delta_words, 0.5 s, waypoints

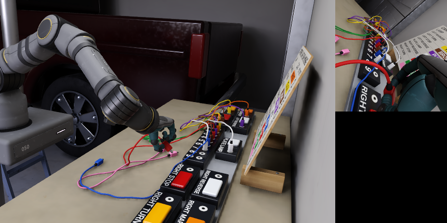R 16 315 713, 24 94 22, 62 -33 71, 4, tips 14 27 90, 15 49 92, 6 37 53. Base. Camera 432, 2 29 96, 100 -6 0

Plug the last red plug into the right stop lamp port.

R right 33 down 6 away 11 tipaway 25 cw 37 tipleft 21 close 4t502516491i503485490m500500500 B500500500
